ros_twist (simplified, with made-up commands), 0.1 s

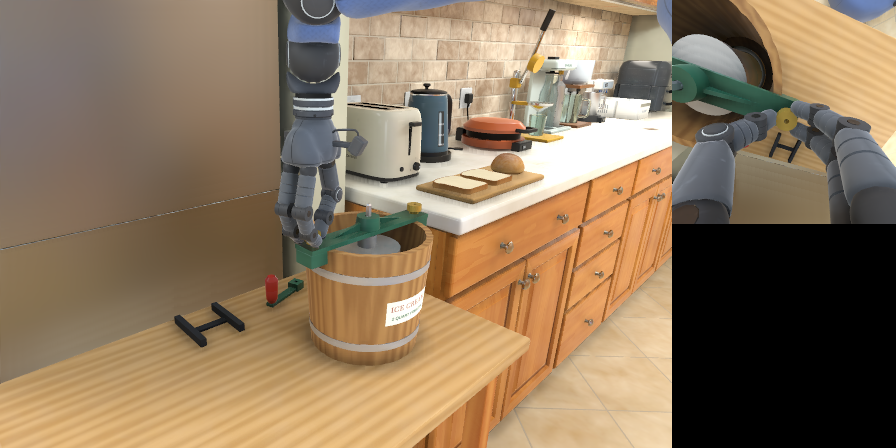R 586 -625 243, -1 1 -100, 16 99 0, 15, tips 0 -19 177, 15 18 178, -15 18 178. Base. Camera 290 39 513, 34 -88 -34, -93 -37 2

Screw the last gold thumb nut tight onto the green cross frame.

twist: {linear: {x: -0.002, y: 0.005, z: -0.001}, angular: {x: 0.01, y: -0.01, z: -1.80}}
gripper: {position: 0.000}
thumb: {thumb_x: 0.000, thumb_y: 0.000, thumb_z: 0.000}
index: {index_x: 0.000, index_y: 0.000, index_z: 0.000}
middle: {middle_x: 0.000, middle_y: 0.000, middle_z: 0.000}
cmd_vel: {linear: {x: 0.000, y: 0.000}, angular: {z: 0.00}}
